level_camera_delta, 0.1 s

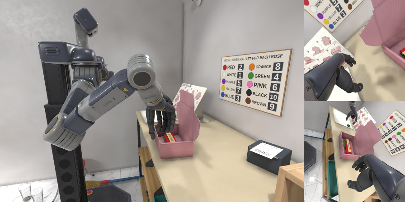R 13 213 491, 0 100 0, 47 0 88, 42, tips 15 18 124, 21 75 126, 4 75 126, -12 76 121, -27 77 109. L 78 280 1034, 1 100 0, -100 1 -7, 66, tips 15 -6 124, 24 -87 126, 6 -87 126, -10 -40 66, -22 -39 60. Base. Camera 414, 0 21 98, 100 2 0

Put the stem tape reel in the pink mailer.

R500500500500500500499t500500500i500501500r500500500l500500500 L522504557500505500500t500500500m500500500r500500500l500500500 B500500500
